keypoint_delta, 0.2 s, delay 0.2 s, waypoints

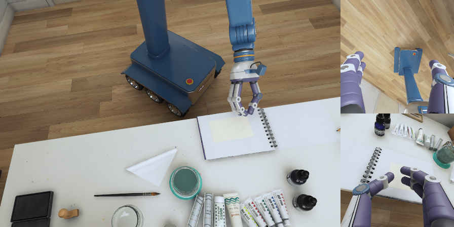R 186 598 321, 4 58 -81, -90 -32 -28, 12, tips 0 -15 144, 12 14 146, -12 15 146. L 480 243 895, 0 100 0, -62 0 -79, 126, tips 0 75 145, 12 -74 147, -12 -74 147. Camera 661, -7 88 47, 100 8 0

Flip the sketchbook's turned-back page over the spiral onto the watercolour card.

R509493455512497502518514510t500501500i500498500m500500500 L500500500501499500501499500
